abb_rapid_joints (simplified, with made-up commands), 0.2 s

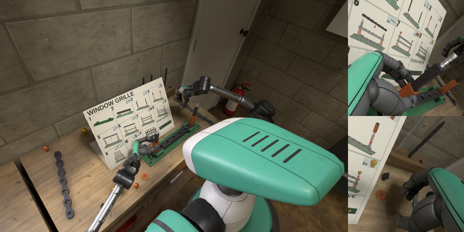R joints 85 76 -54 122 62 -89 62, 521 -317 153, 1 2 -100, 93 -36 0, 32, tips 15 23 124, 24 70 126, 7 70 125, -10 40 66, -21 39 59. L joints 61 58 -69 128 49 -11 95, 439 -46 107, -19 -95 -23, -98 20 -1, 17, tips 15 -29 124, 24 -61 125, 6 -61 126, -10 -43 56, -22 -42 51. Torso joints 156. Base. Camera 98 321 815, 41 -57 -71, -71 -69 15
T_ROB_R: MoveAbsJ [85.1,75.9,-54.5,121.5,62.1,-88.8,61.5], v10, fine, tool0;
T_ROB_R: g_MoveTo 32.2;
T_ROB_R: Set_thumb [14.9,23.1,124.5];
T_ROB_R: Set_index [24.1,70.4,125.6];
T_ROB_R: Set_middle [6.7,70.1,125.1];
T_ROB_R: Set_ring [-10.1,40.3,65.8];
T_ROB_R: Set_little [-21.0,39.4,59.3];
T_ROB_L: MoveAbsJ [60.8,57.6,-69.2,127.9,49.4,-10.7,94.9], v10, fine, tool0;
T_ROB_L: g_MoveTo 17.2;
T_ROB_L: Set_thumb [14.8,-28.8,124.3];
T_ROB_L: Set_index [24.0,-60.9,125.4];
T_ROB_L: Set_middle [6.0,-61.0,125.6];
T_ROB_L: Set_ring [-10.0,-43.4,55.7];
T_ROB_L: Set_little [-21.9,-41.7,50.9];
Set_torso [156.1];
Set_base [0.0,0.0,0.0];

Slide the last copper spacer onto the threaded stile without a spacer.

T_ROB_R: MoveAbsJ [84.4,76.9,-54.6,120.5,60.6,-89.9,64.5], v100, fine, tool0;
T_ROB_R: g_MoveTo 38.6;
T_ROB_R: Set_thumb [14.9,20.1,124.5];
T_ROB_R: Set_index [24.1,73.4,125.6];
T_ROB_R: Set_middle [6.7,74.0,125.1];
T_ROB_R: Set_ring [-10.1,40.3,65.2];
T_ROB_R: Set_little [-21.5,39.5,58.7];
T_ROB_L: MoveAbsJ [60.9,57.6,-69.1,128.0,49.5,-10.8,95.0], v10, fine, tool0;
T_ROB_L: g_MoveTo 15.8;
T_ROB_L: Set_thumb [15.3,-28.3,124.3];
T_ROB_L: Set_middle [6.0,-61.1,125.6];
T_ROB_L: Set_ring [-10.1,-43.7,55.5];
T_ROB_L: Set_little [-21.5,-41.7,50.8];
Set_base [0.1,0.0,0.0];
